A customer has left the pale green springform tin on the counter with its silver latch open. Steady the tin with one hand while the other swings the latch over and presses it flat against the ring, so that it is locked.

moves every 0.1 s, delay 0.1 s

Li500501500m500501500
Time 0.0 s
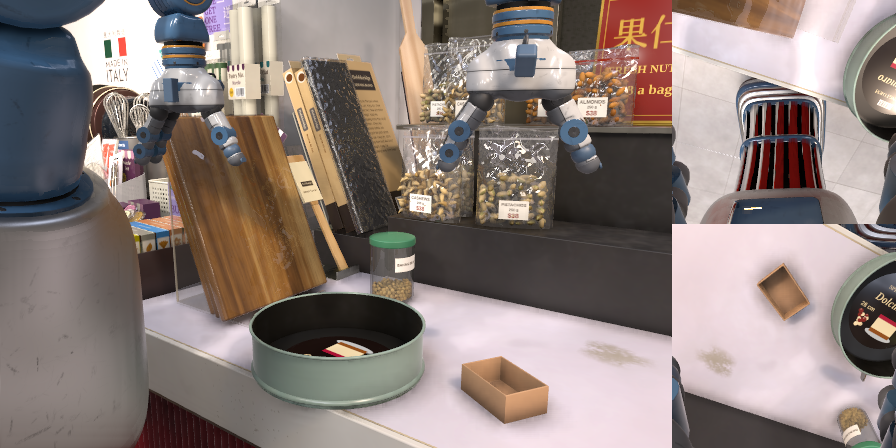C511 R549510400500600500405500531115t500428616i515570617m485570617e503406361 L449512452500600500595500469114t500572616i515429617m485429617e406407412

R498501503500498500500t500505500i500494500m500494500 L501501497500499500500t500495500i500506500m500506500
R494502507500496500500t500511500i500488500m500488500 L504503494500497500500t500488500i500512500m500512500
R490505513500493500500t500511500i500489500m500489500 L507505489500495500500t500488500i500511500m500511500
R485509518500489500500t500510499i500490499m500490499 L510508485500494500500t500490499i500511499m500511499
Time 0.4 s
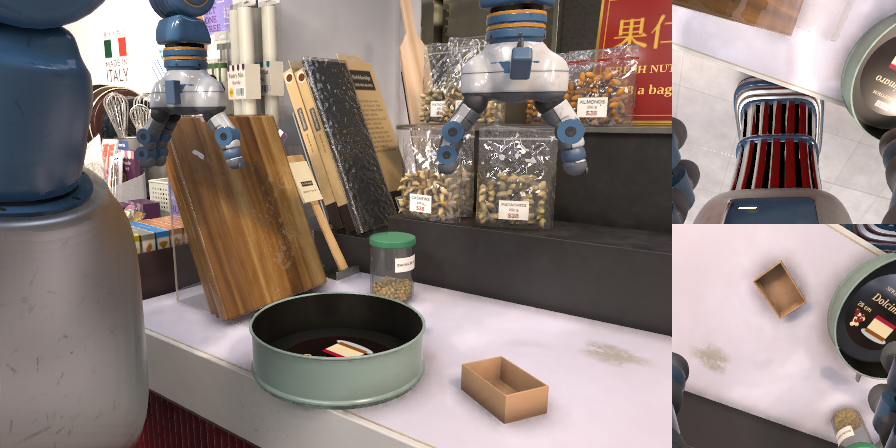C511 R546511403500600500403500525101t500437617i515560618m485560618e503407362 L450513450500600500596500473100t500562617i515440618m485440618e407408410

R481512523500485500500t500510499i500490499m500490499 L513512481500492500500t500490499i500511499m500511499
R479514527500483500500t500511500i500489500m500489500 L515515478500490500500t500489500i500511500m500511500
R478516529500483500500t500511500i500488500m500488500 L515516477500489500500t500488500i500512500m500512500
R477517529500482500500t500512500i500488500m500488500 L515518477500489500500t500488500i500512500m500512500
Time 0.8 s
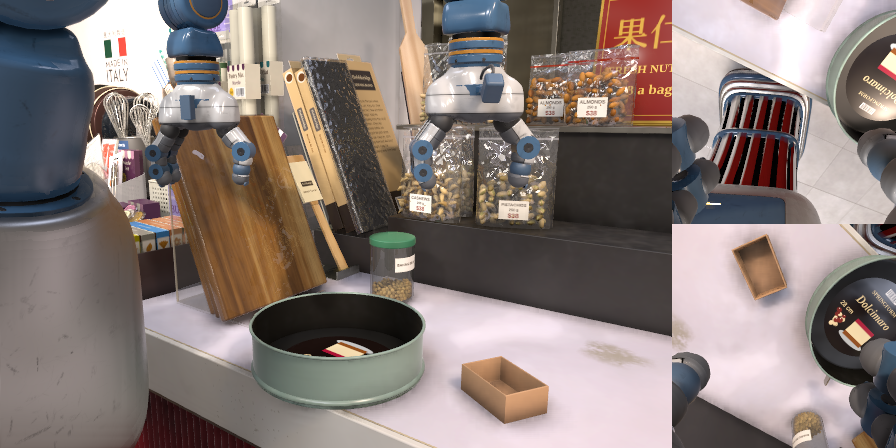C511 R537517415500600500400500500077t500449616i515549618m485549618e504410369 L456520441500600500599500488076t500550616i515452617m485452617e415410406

R478518528500482500500t500511500i500488500m500488500 L515519478500489500500t500488500i500512500m500512500
R478519528501482500500t500511500i500488500m500488500 L514519478500489500500t500488500i500512500m500512500
R478520527501482500500t500512500i500488500m500488500 L514519478500489500500t500488500i500512500m500512500
R479521527500482500500t500503499i500497499m500497499 L514520479500489500500t500498500i500502500m500502500
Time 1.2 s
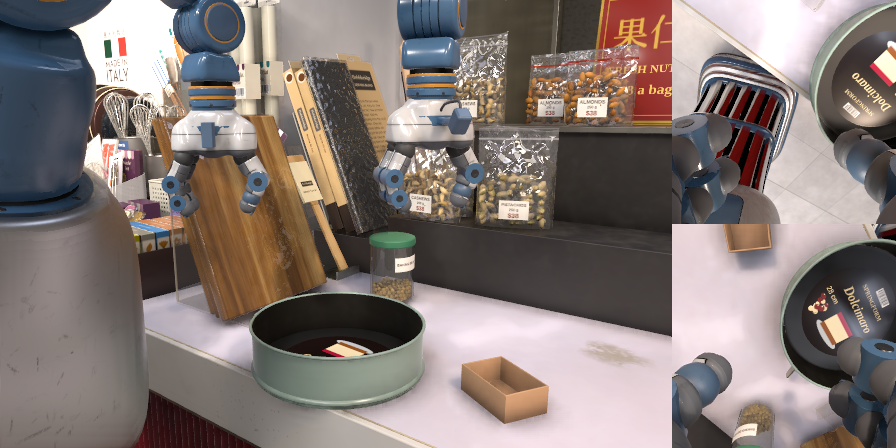C511 R528526427500600500404500473051t500462616i515536618m485536618e504416379 L463528431500600500600500505049t500537616i515465618m485465618e424415400

R480522526500483500500t500510497i500493498m500493498 L513522480500489499500t500492497i500507498m500507498
R480523526500483500500t500504500i500497500m500497500 L513523481500490499500t500495500i500505500m500505500
R480524525501482500500t500506499i500495499m500495499 L512523481500490500500t500494499i500505499m500505499
R481526524501482500500t500500501i500499501m500499501 L512524482500489500500t500489497i500509498m500509498e520519484
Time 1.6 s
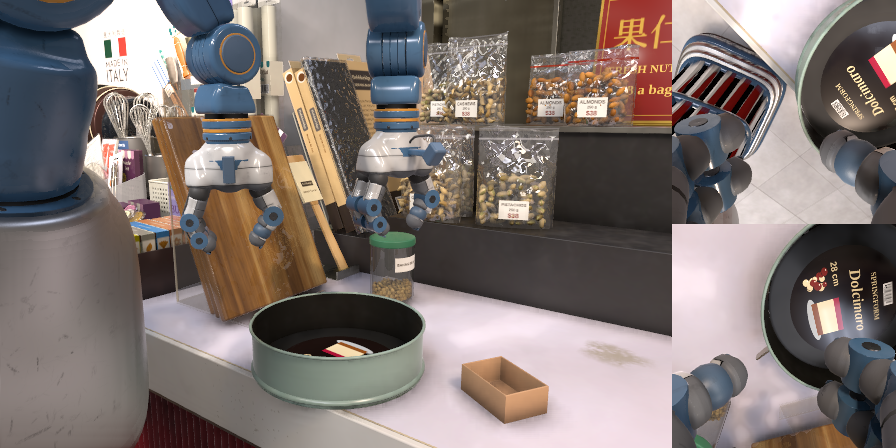C511 R519536439500600500415500447040t500468615i515531617m485531617e504425389 L469539422500600500598500521038t500531615i515470617m485470617e432422395

R482527523500482500500t500503500i500497500m500497500 L511525483500489500500t500500501i500500501m500500501e520521482
R483529521500482500500t500499501i500500501m500500501 L510526485500489500500t500496499i500504499m500504499e519523481
R485528518501484500500 L508525487500490500500t500504502i500498501m500498501e517523483
R488525515501486500500i500501500m500501500 L506523490500492500500e513520488
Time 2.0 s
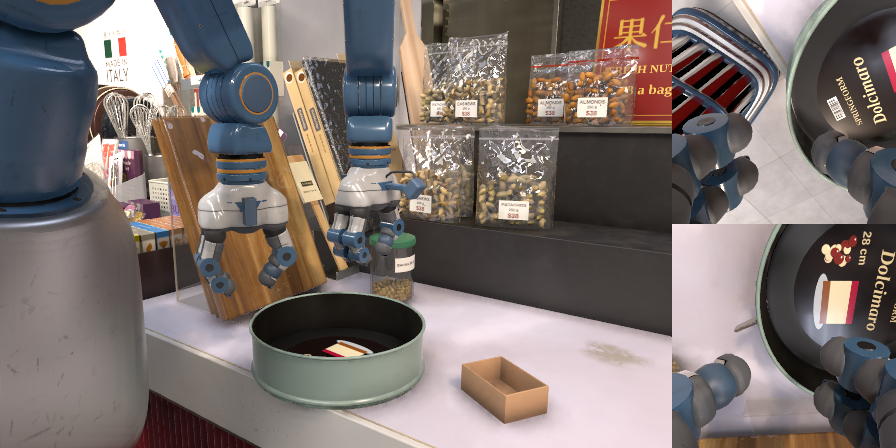C511 R511549448500600500432500427038t500469616i515530617m485530617e503436399 L473550416500600500593500537030t500527615i515474616m485474616e440432387

R492520510500489500500 L504518493500494500500t500503501e509516493
R496515505500493499500 L503512496500495499500e506511495
R498509502501496500500 L501506498
L500502499
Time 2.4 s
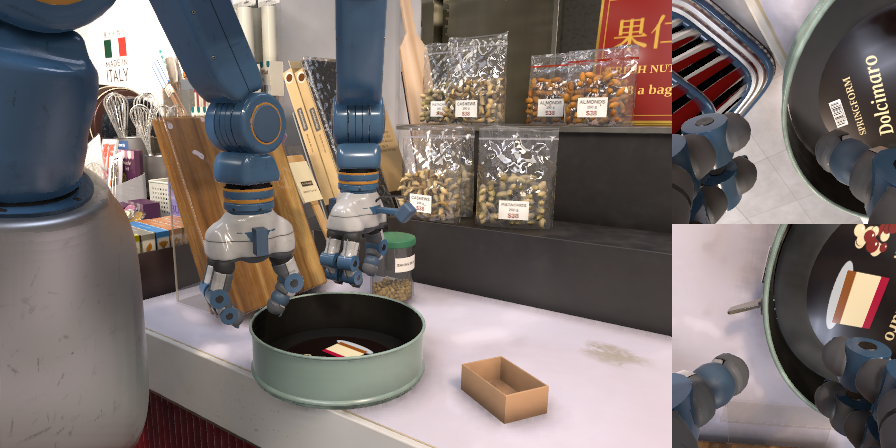C511 R509556452500600500442500419040t500468616i515530617m485530617e503443402 L475556414500600500590500544035t500530616i515472617m485472617e443437384

R500500499500500500500
R500499500
hold
R500501500 L500504500t500495500i500504500m500504500
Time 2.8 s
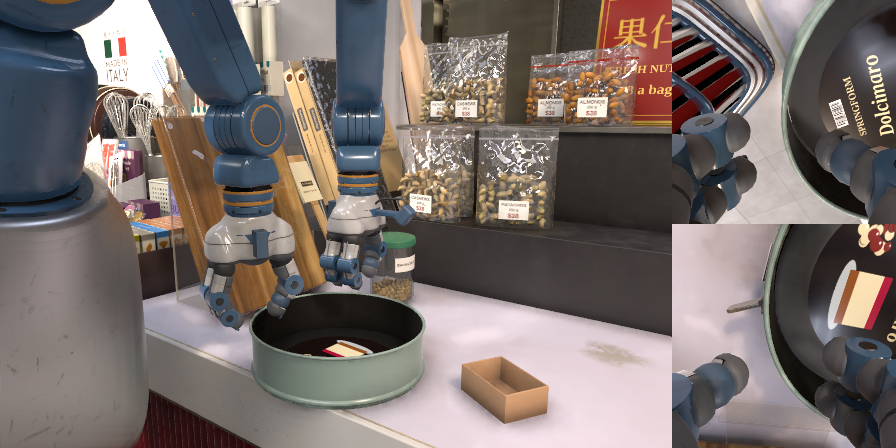C511 R509556452500600500442500419040t500468616i515530617m485530617e503443402 L475556413500600500590500544035t500530616i515472617m485472617e443437385

R500504500 L500511500
R500507499 L500517500t500495500i500505500m500505500
R500510499 L500521499t500495500i500505500m500505500
R500512500 L499520499t500495500i500505500m500505500
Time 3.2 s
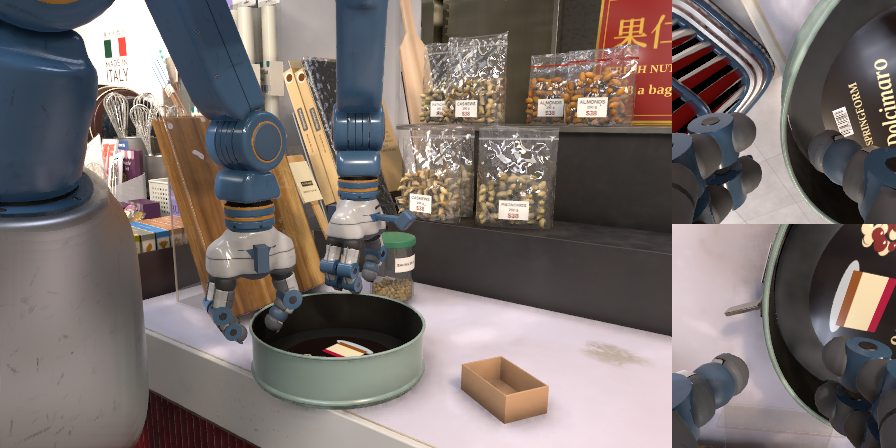C511 R509559451500600500442500419040t500468616i515530617m485530617e503445403 L475563413500600500590500544025t500525616i515476617m485476617e445443386

R500513500 L500517500t500495500i500505500m500505500
R500513500 L500512500t500495500i500505500m500505500
R499513499 L500507500t500495500i500505500m500505500
R500511499 L500503500t500495500i500505500m500505500
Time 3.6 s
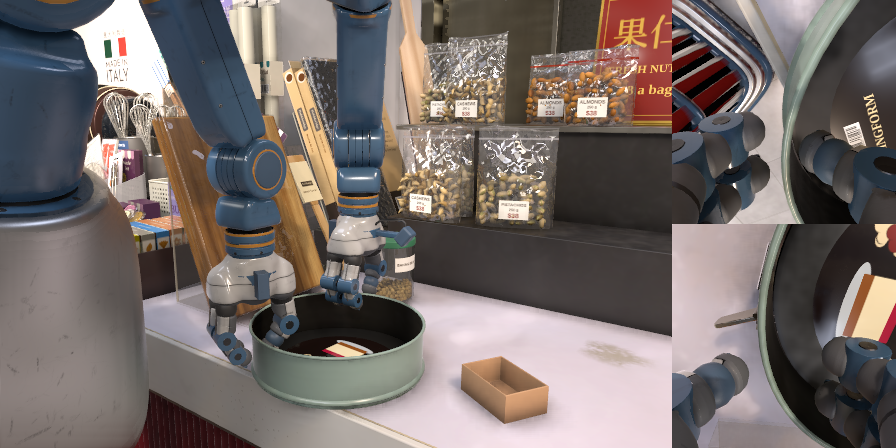C511 R509565451500600500442500419040t500468616i515530617m485530617e503450405 L475569414500600500590500544015t500519616i515482618m485482618e446448387

R500510500 Lt500495500i500505500m500505500
R500508500 Lt500495500i500507502m500507502
R500506500 Lt500494500i500507502m500507502
R502504500 Lt500494499i500508500m500508500
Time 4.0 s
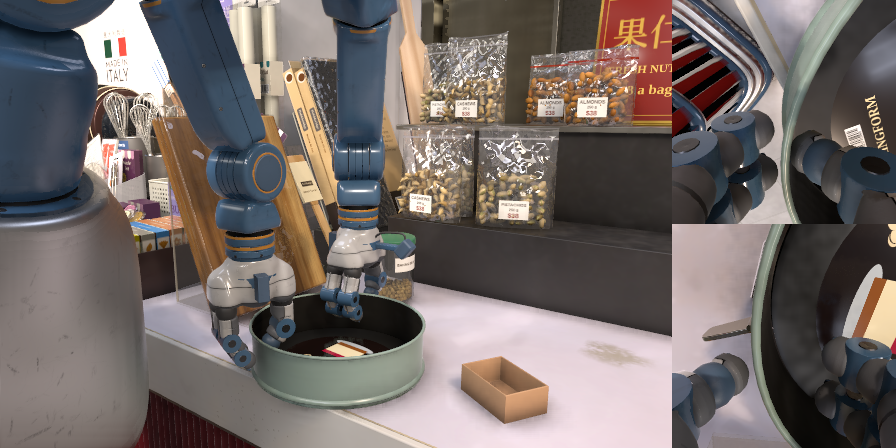C511 R509569452500600500442500419040t500468616i515530617m485530617e503453405 L475569414500600500590500544004t500514616i515486620m485487620e446448388

R504503501500501500500 L500500499t500500499i500507499m500507499
R506502501500502500500 Lt500498499i500503499m500503499
R507500501500502500500 L500501500t500495497i500504498m500504498
R509500500500502500500 Lt500491495i500505497m500506497
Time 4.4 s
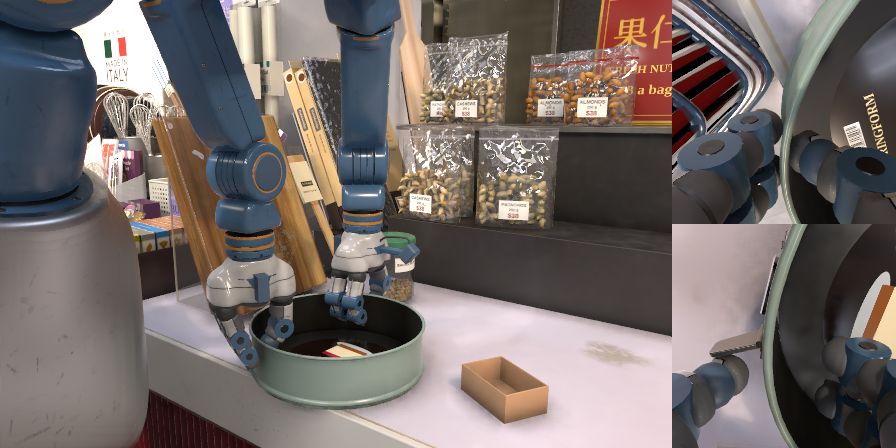C511 R512570452500600500440500420040t500468616i515530617m485530617e504455405 L475570413500600500590500544000t500513616i515490620m485490620e446448387

R511500498500503500500 Li500506496m500506496
R512500496500504500500 Li500506497
R512500495500504499500 Lt500492495
R510500493500503499500
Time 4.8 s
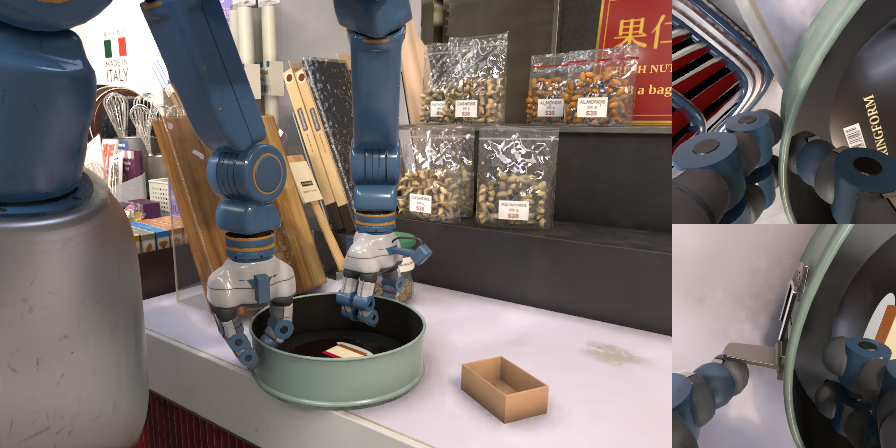C511 R516571451500600500436500423040t500468616i515530617m485530617e506456403 L475570414500600500590500544000t500511616i515490620m485490620e446448388

R509501491500503500500
R507501490500504500500
R505500490500503500500
R502500493500502500500
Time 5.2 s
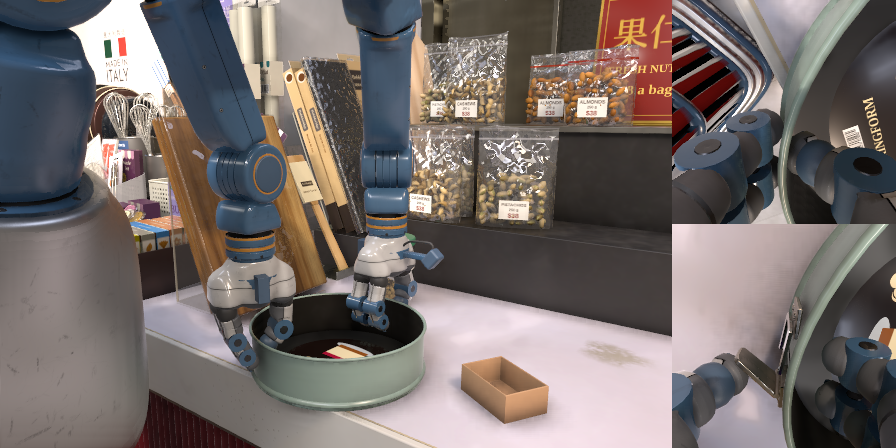C511 R520571447500600500432500426040t500468616i515530617m485530617e508455401 L475570414500600500590500544000t500511615i515491620m485489620e446448387

R499501496t500500499
R498501497500501500500
hold
hold
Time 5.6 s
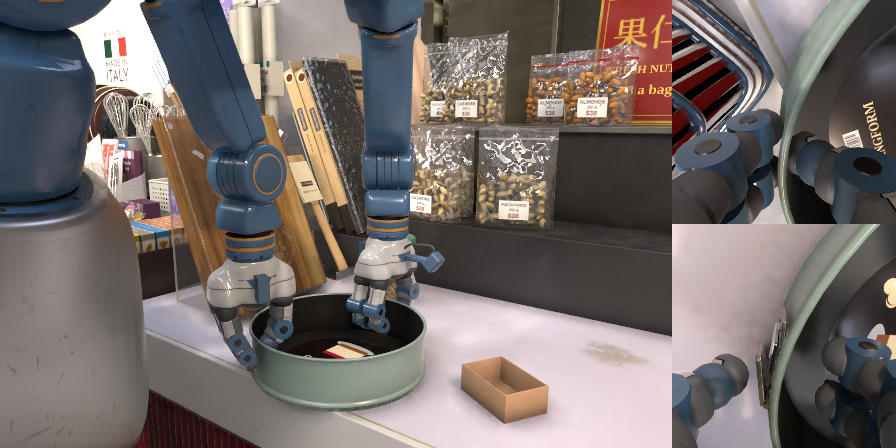C511 R519571445500600500431500428040t500468615i515530617m485530617e508454401 L475570413500600500590500544000t500511615i515491620m485489620e446448387

R500500499t500500501
R501500496500502500500 Lt500489493i500510495m500512494
R502500492500504500500 Lt500485489i500514491m500516491
R499499491 L501500500t500484489
R495500493 Lm500516490
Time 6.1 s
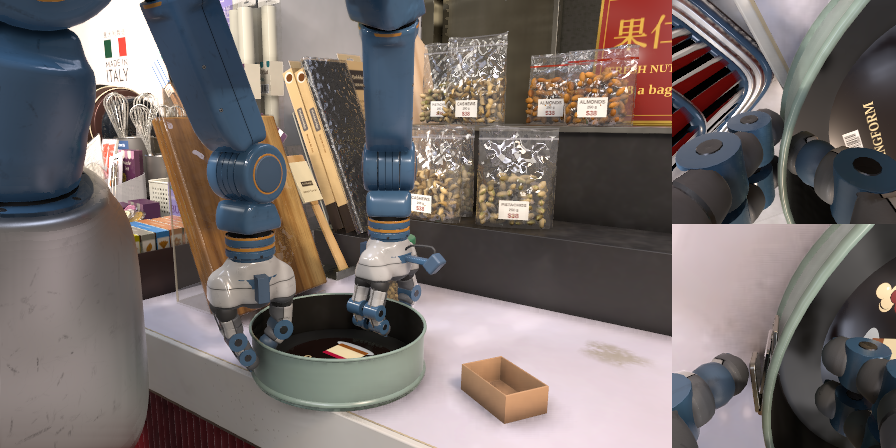C511 R520571443500600500429500430040t500468616i515530617m485530617e509453400 L475570413500600500590500544000t500511615i515491619m485490620e446448387

R493500495 L502499501i499514491
R492501495t500502499 L504499503t500485489
R492502495 L505499504
R491503495t500507498 L506499504
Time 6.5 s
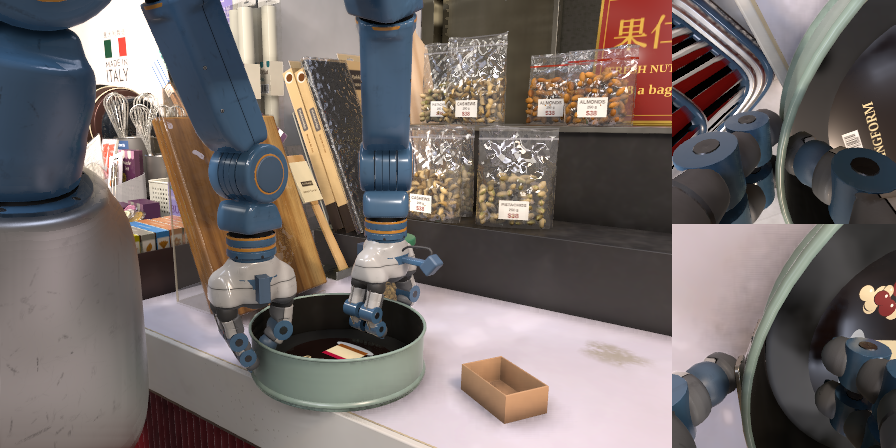C511 R518571442501600501428501430046t500462617i515530617m485530617e508451401 L475570413499600499590501544000t500509615i515490620m485489620e446449387

R492503495t500509498 L506499504
R492503495499500501500t500512497 L506499504
Rt500513497
Rt500515496 Lt500487490i500517490m501518489
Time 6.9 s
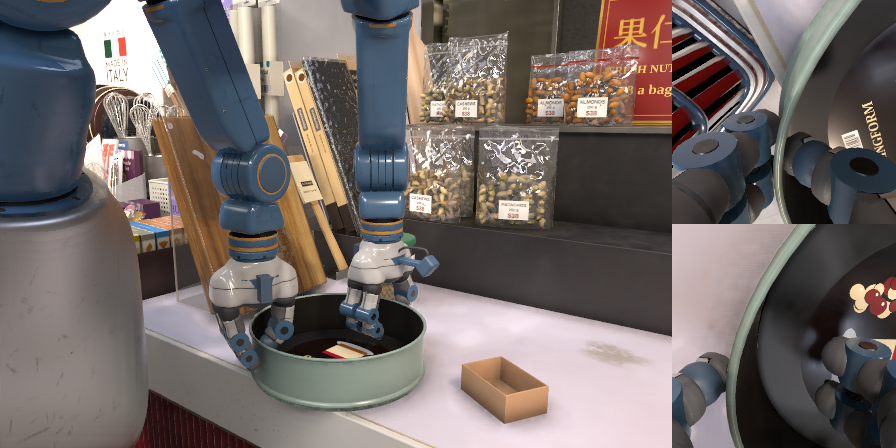C511 R517571441502600501428502431048t500460617i515530617m485530617e507451401 L475570413499600499590502544000t500509615i515489620m484489620e447449387

Rt500517496
Rt500518495
R495502496t500513496i500506500m500506500 Lt500490493i500513493m501514492
R500501499t500507497i500512500m500512500 L505499504t500497498i500505498m500505498
R505499503t500500498i500516500m500516500 L503498503t500501500i500499499m500499499
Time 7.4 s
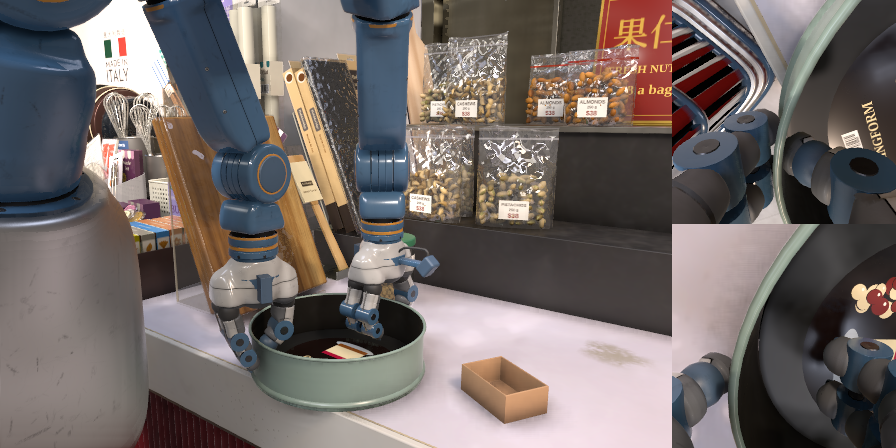C511 R518571441501600501428501431050t500462616i515535617m485535617e508452401 L475570414499600499590501544000t500509615i515489620m485488621e447449387

R506497504t500491500i500519500m500519500 L501497501t500501500i500496499m500496499
R505493503t500482501i500520500m500520500 L499495499t500501499i500497497m500497497
R502488502t500476501i500520500m500520500 L497489498t500502499i500495499m500496499
R500482501t500474500i500520500m500520500 L497483498t500507499i500492499m500495498
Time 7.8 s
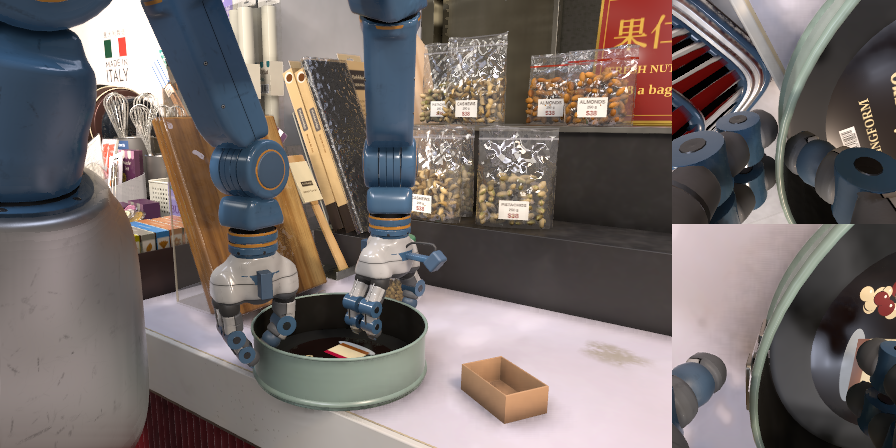C511 R520569443500600500428500430086t500448617i515556618m485556618e509451400 L475567414500600500590500544003t500512615i515486618m484485619e446446387

R500473500t500482500i500512500m500512500e497478495 L498475499t500514500i500488500m500490499
R501466499i500506499m500506499e497472492 L498467500t500516500i500487500m500486499
R501460495t500495498i500503499m500503499e498468487 L496461500t500517501i500484500m500487500
R501457491 L491459499t500519501i500482499m500484500
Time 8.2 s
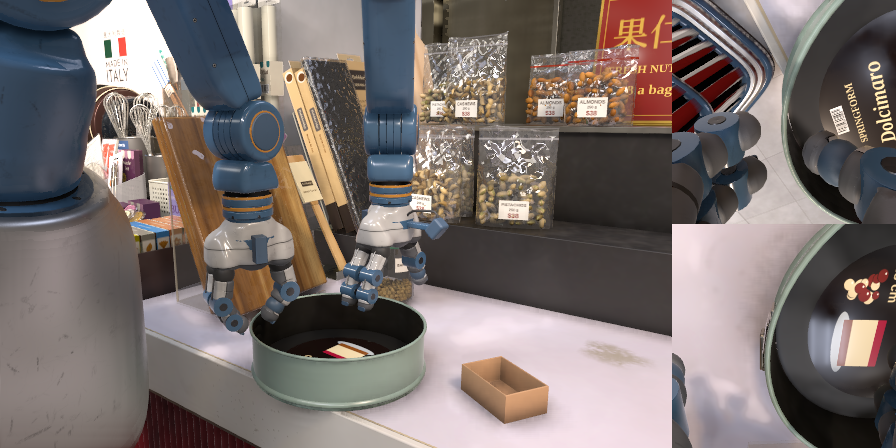C511 R520554442501600500428501430115t500430617i515569618m485569618e508439396 L474553414501600500590500544030t500527615i515474618m484474617e442435384

R503459485 L485461499t500520501i500483500m500480500
R505463481 L481465499t500521500i500479500m500477500
R505472482 L482473499t500520500i500478500m500477500
R504481486 L486481499t500518499i500478499m500480499
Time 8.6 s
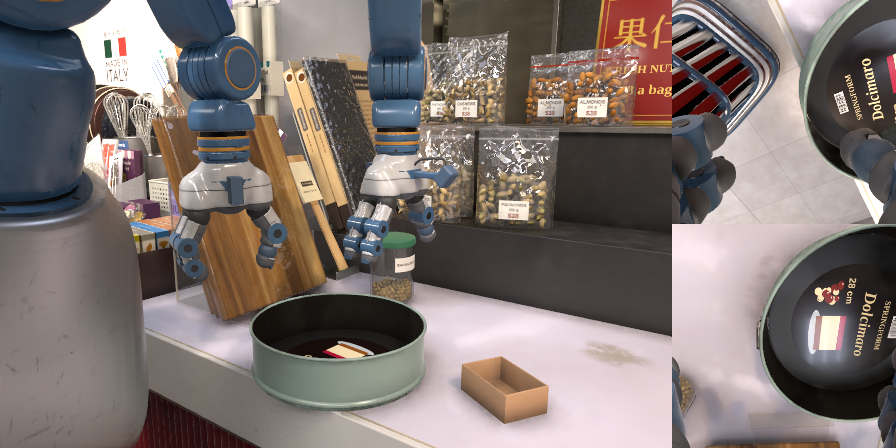C511 R522538435501600500428501430115t500428615i515570617m485571617e507425386 L467538413501600500590499544075t500550616i515452619m484452618e435421381

R503490493 L493490500t500520499i500479499m500479499
Lt500515500i500485499m500484499
L500500500t500510500i500491499
R500500500 Li500496499m500495499
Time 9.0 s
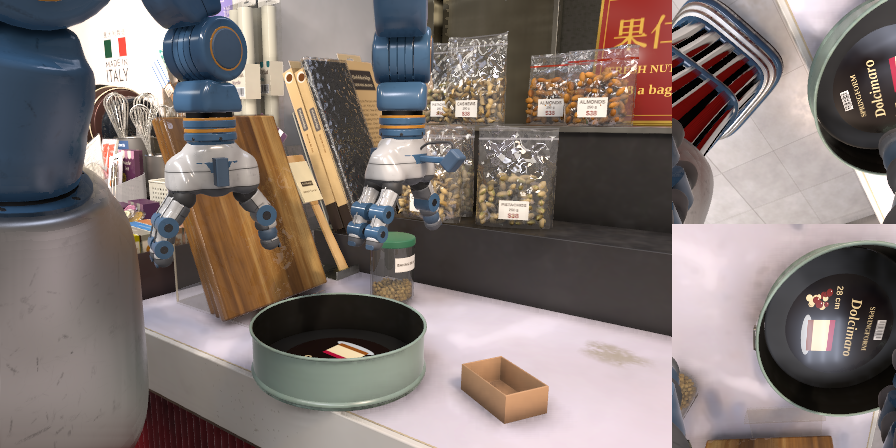C511 R523536433500600500428500430115t500428615i515571617m485571617e507423384 L465536413500600500590500544114t500569616i515432618m484431617e433418381

Lt500502499i500498500m500498500
hold
hold
Lt500501500
